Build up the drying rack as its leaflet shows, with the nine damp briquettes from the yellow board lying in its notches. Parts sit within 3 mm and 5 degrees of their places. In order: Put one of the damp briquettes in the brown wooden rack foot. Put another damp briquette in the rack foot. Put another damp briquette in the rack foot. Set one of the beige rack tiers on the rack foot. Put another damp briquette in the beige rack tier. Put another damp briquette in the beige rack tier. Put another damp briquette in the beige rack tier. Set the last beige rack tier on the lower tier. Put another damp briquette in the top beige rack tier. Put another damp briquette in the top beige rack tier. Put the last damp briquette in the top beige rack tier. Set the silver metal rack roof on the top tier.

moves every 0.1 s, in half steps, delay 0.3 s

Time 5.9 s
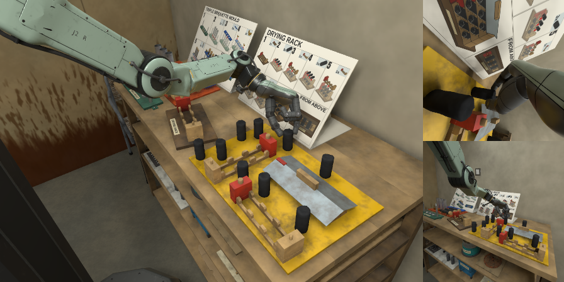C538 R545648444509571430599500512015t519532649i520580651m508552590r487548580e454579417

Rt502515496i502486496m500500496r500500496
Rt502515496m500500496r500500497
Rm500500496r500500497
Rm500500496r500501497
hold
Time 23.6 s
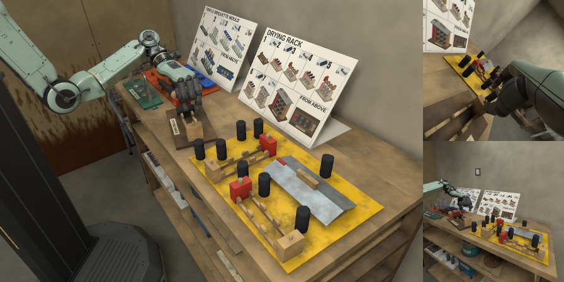C538 R473634466506591460573469439028t520523649i520589650m508552589r486548579e383601448

R558506419480484542500
R543514435486486533500
R526520459490490520500
R512522479495494509500
R503514491
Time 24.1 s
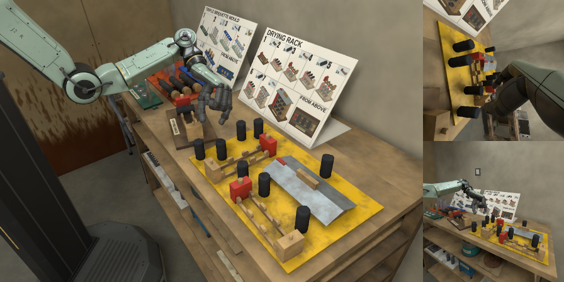C538 R490634442475575438590495458028t520523649i520589650m508552589r486548579e400594448

R501506498
hold
hold
hold
R500518500
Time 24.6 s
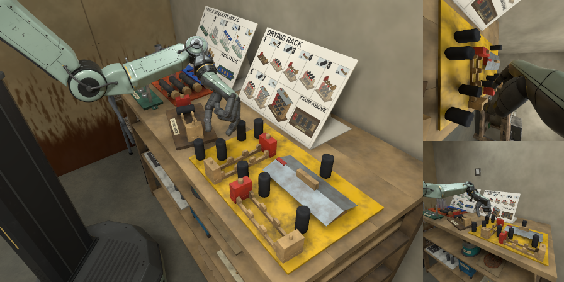C538 R493637437472571435592500461028t520523649i520589650m508552589r486548579e401594447

R502538501
R502544501
R500540500
R500530500
R500520500
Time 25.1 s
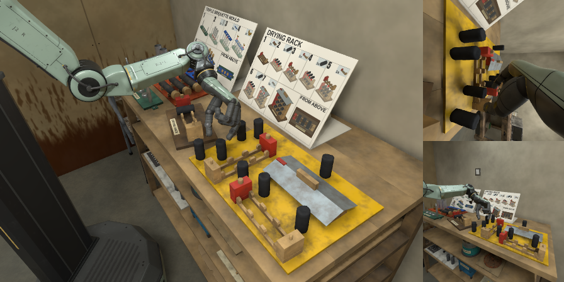C538 R493644438472571435592500461028t520523649i520589650m508552589r486548579e402594448

hold
hold
Rt500504500i500498500
Rt500508500i500494500
Rt499511500i500491500
